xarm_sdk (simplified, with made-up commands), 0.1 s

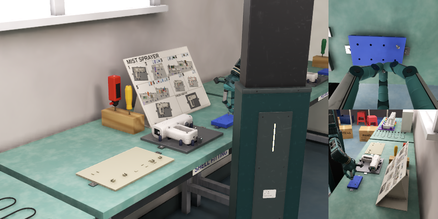R 324 16 66, 0 0 -100, 31 -95 0, 0, tips 0 -7 152, 7 4 151, -7 4 151. Base. Camera -1553 505 674, 95 -9 -30, -10 -100 0
arm.set_servo_cartesian([324.1, 16.1, 65.5, 180.0, -0.2, 17.8])
arm.set_gripper_position(0)
arm.move_thumb(0.0, -7.3, 151.5)
arm.move_index(7.4, 4.3, 151.4)
arm.move_middle(-7.0, 4.1, 151.3)
base.move(0.0, 0.0, 0.0)

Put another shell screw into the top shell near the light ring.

arm.set_servo_cartesian([322.6, 31.3, 81.5, 180.0, -0.2, 17.8])
arm.move_thumb(0.0, -4.2, 149.5)
arm.move_index(3.1, 1.4, 148.7)
arm.move_middle(-2.7, 1.2, 148.6)
base.move(0.1, 0.0, 0.0)
